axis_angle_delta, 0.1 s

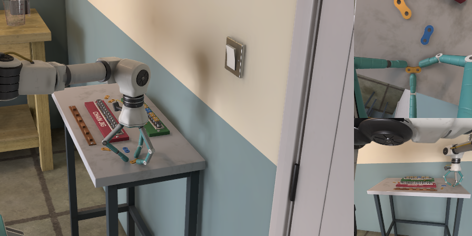R 493 -522 -20, 0 0 -100, 98 -18 0, 29, tips 0 -21 167, 18 11 167, -18 11 167. Base. Camera 13 -1834 756, 39 83 -40, 91 -41 3

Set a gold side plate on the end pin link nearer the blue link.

position: 0.0 0.0 -0.1; rotation: -0.52 0.09 -0.85 0.2; gripper: 2.3; thumb: 0.0 0.4 0.0; index: -0.3 -0.2 0.0; middle: 0.3 -0.2 0.0
